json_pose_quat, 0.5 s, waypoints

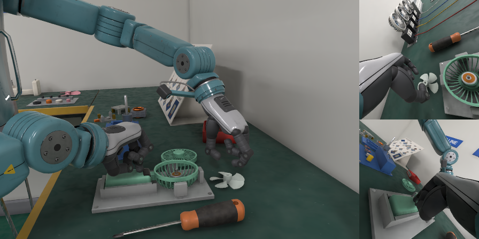R 381 -33 50, 34 37 -86, 60 62 51, 0, tips 21 44 80, 17 47 124, 6 44 74. L 552 -34 39, 0 0 -100, -51 86 0, 18, tips 17 -24 106, 17 -70 107, 6 -43 74. Base. Camera 375 -543 278, 16 95 -26, 98 -17 -3
{"right": {"position": [0.381, -0.033, 0.050], "rotation": [0.093, 0.361, 0.895, 0.246], "gripper": 0.000, "thumb": [0.021, 0.044, 0.080], "index": [0.017, 0.047, 0.124], "middle": [0.006, 0.044, 0.074]}, "left": {"position": [0.552, -0.034, 0.039], "rotation": [0.001, -0.265, 0.964, 0.002], "gripper": 0.018, "thumb": [0.017, -0.024, 0.106], "index": [0.017, -0.070, 0.107], "middle": [0.006, -0.043, 0.074]}, "base": [0.000, 0.000, 0.000]}

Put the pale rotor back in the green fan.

{"right": {"position": [0.381, -0.038, 0.030], "rotation": [0.089, 0.364, 0.899, 0.225], "index": [0.020, 0.034, 0.118], "middle": [0.006, 0.043, 0.075]}, "left": {"position": [0.557, -0.035, 0.026], "rotation": [0.001, -0.265, 0.964, 0.003], "gripper": 0.017, "index": [0.017, -0.069, 0.108], "middle": [0.006, -0.043, 0.075]}}
